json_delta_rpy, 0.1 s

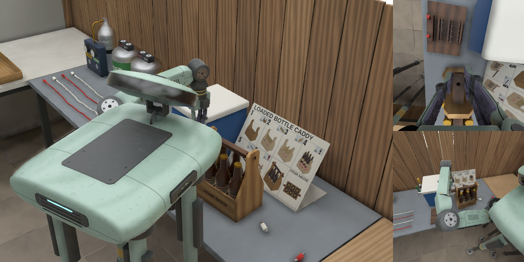R 612 143 275, 1 1 -100, 97 -26 0, 23. Base. Camera -787 -700 1261, 73 44 -53, 52 -85 0

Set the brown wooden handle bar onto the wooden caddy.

{"arm": {"position": {"x": -0.5, "y": -1.9, "z": 0.3}, "grip": 0.01}}
